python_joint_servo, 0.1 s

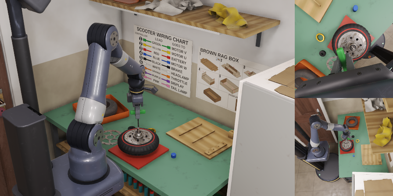R joints -19 31 98 0 51 57, 445 134 181, 1 0 -100, -61 -79 0, 15. Torso joints 552. Base. Camera -595 -1011 1060, 62 64 -45, 72 -70 -1
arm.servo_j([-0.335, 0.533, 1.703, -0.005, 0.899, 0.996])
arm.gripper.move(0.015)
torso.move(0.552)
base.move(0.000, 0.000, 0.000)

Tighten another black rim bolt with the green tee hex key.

arm.servo_j([-0.332, 0.537, 1.698, 0.001, 0.898, 1.502])
arm.gripper.move(0.000)
